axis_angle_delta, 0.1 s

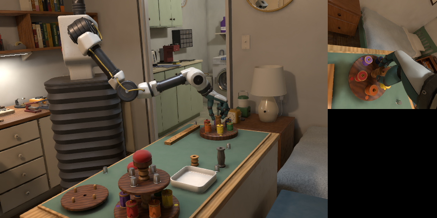R 595 -284 95, 1 -2 -100, 99 17 0, 27, tips 15 25 125, 23 66 125, 6 68 125, -10 43 56, -22 41 51. Base. Camera 169 -1583 479, 13 96 -24, 99 -15 -7

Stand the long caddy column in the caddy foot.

position: 0.1 0.0 0.1; gripper: 4.0; thumb: 0.0 -0.5 0.0; index: 0.0 0.7 0.0; middle: 0.0 0.7 0.0; ring: 0.0 -0.1 0.4; little: 0.0 -0.1 0.3
base: 0.0 0.0 0.0
